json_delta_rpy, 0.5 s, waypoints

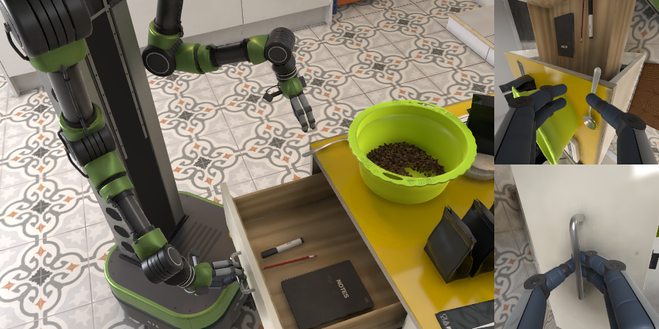R 360 -165 81, 65 66 -38, 27 26 93, 0, tips 0 -3 143, 12 2 144, -12 2 144. L 382 229 297, 57 -38 -73, -45 61 -66, 28, tips 0 22 145, 12 -22 146, -12 -22 146. Camera 751 -702 1173, -37 59 -71, 88 46 -7

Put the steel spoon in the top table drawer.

{"right": {"position": {"x": -3.1, "y": -3.4, "z": 2.6}, "rotation": {"roll": -0.1, "pitch": 0.0, "yaw": -0.1}, "thumb": {"thumb_x": 0.0, "thumb_y": 24.8, "thumb_z": -17.7}, "index": {"index_x": 0.0, "index_y": -19.4, "index_z": -11.2}, "middle": {"middle_x": 0.0, "middle_y": -19.4, "middle_z": -11.2}}, "left": {"position": {"x": 10.6, "y": -13.4, "z": -84.0}, "rotation": {"roll": -3.7, "pitch": -3.9, "yaw": -1.1}, "grip": 0.21, "thumb": {"thumb_x": 0.0, "thumb_y": -0.1, "thumb_z": 0.5}, "index": {"index_x": 0.0, "index_y": 0.8, "index_z": 0.3}, "middle": {"middle_x": 0.0, "middle_y": 0.8, "middle_z": 0.3}}}
